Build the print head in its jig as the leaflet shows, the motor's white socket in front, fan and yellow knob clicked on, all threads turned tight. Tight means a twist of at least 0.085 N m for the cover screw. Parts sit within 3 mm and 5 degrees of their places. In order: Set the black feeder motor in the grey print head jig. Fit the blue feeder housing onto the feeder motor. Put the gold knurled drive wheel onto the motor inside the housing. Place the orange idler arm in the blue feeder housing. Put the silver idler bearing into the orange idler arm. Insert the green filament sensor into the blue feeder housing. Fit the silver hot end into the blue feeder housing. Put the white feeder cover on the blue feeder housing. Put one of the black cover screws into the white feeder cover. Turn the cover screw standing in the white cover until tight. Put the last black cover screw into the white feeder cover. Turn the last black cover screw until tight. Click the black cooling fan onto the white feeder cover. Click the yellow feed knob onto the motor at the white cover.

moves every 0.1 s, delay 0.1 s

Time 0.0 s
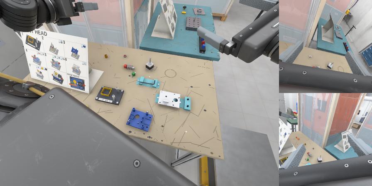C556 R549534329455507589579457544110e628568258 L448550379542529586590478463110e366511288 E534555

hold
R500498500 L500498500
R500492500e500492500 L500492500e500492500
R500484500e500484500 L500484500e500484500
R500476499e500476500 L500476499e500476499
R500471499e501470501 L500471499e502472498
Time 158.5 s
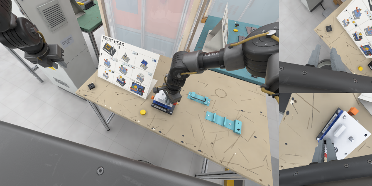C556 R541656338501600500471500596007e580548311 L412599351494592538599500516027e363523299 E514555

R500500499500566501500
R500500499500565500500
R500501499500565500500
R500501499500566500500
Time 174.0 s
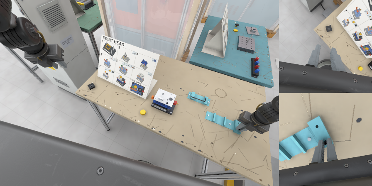C556 R641673306500600500576500435008e649563260 L412599351494592538599500516027e363523299 E514555

R487483507500502500500
R474480514500505500500
R458482522499508500500
R447485528499510500500
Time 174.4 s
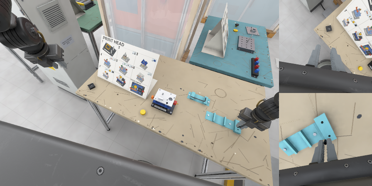C556 R635666309500600500574500432008e648560263 L412598351494592538599500516027e363523299 E514555

R441488532500511500500e475498540
R439489532500512500500
R439489531500511500500
R440489530500511500500
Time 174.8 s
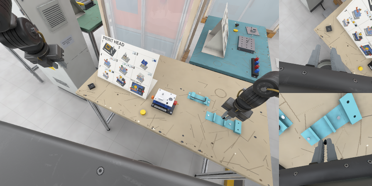C556 R613662321500600500563500422008e637560278 L412599351494592538599500516027e363523299 E514555

R441488531500511500500
R441488531500512500500
R440488531500511500500
R440489531500511500500e452498535
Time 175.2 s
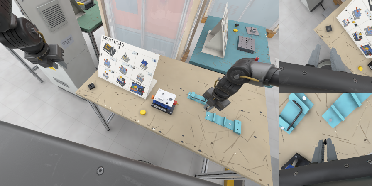C556 R590657333500600500550500414008e622561293 L412599351494592538599500516027e363523299 E514555

R440488531500511500500e448496534
R441488531501511500500e446495531
R440488531501511500500e441491529
R442488531501511500500e438491526
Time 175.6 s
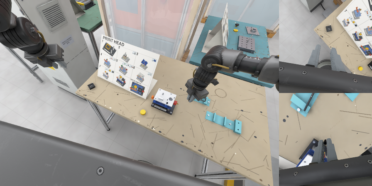C556 R567652344500600500537500407008e601558305 L412598351494592538599500516027e363523299 E514555

R441488531500512500500e434493520
R441489531500512500500e429493516
R443493530501511500500e426495512
R449499528501509500500
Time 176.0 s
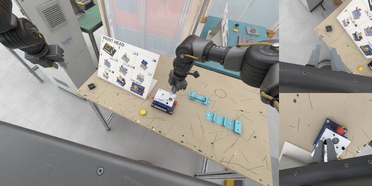C556 R547649354500600499524499403008e581557310 L412599351494592538599500516027e363523299 E514555

R466509518501506500500
R484519508
R499517502
hold
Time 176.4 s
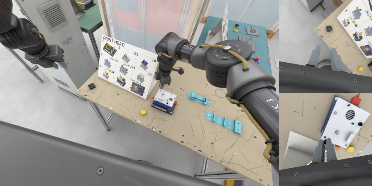C556 R533653362500600500515500401007e559561311 L412599351494592538599500516027e364523299 E514555

R502501500
hold
hold
hold
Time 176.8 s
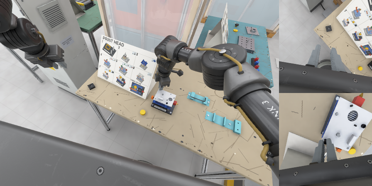C556 R532654362500600501515500401008e558562311 L412599351494592538599500516027e363523299 E514555

R499501500
R499502500
R499503500
R500503500
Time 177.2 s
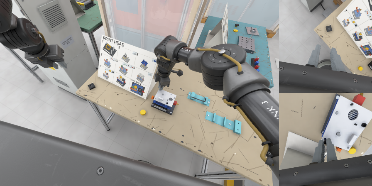C556 R532654362500600500515500401008e558562311 L412599351494592538599500516027e363523299 E514555

R500504500
R500505500
R500506500
R500505500
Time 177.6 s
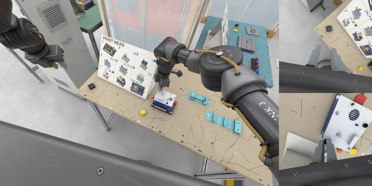C556 R532656362500600500515500401008e557563311 L412599351494592538599500516027e364523299 E514555

hold
hold
hold
hold
